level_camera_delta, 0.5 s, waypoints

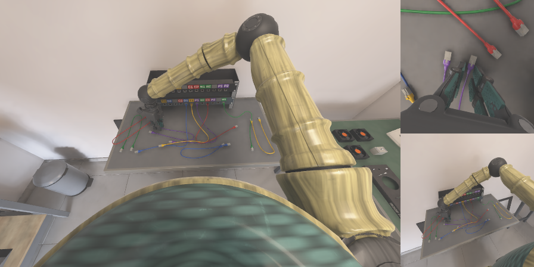R -250 653 534, -3 100 1, 32 0 95, 19. Base. Head -3 54. Camera 672, 0 81 59, 100 0 0

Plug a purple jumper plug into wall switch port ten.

R500503500500500500481 B500500500
